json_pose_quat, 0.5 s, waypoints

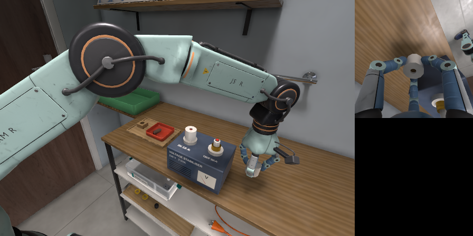R 340 -564 108, 6 -8 -100, -17 98 -9, 35, tips 0 -25 146, 22 13 146, -22 13 146. Base. Camera -73 -426 486, 83 23 -50, 28 -96 2
{"arm": {"position": [0.340, -0.564, 0.108], "rotation": [0.029, -0.084, 0.995, -0.040], "gripper": 0.035, "thumb": [0.000, -0.025, 0.146], "index": [0.022, 0.013, 0.146], "middle": [-0.022, 0.013, 0.146]}, "base": [0.000, 0.000, 0.000]}

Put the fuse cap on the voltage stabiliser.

{"arm": {"position": [0.356, -0.492, 0.193], "rotation": [0.046, -0.140, 0.988, -0.043], "gripper": 0.020, "thumb": [0.000, -0.013, 0.141], "index": [0.007, 0.005, 0.139], "middle": [-0.007, 0.004, 0.139]}}
